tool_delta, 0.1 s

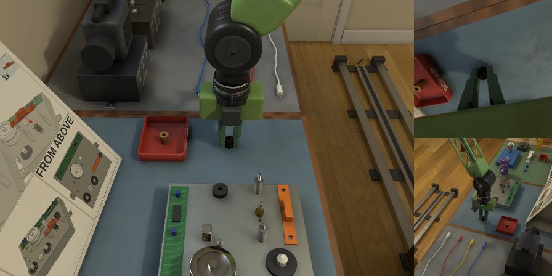R 37 537 513, 0 100 0, 100 0 -3, 16. Base. Camera 540, -1 71 70, 100 1 0

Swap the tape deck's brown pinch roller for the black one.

R500500488500500500484 B500500500
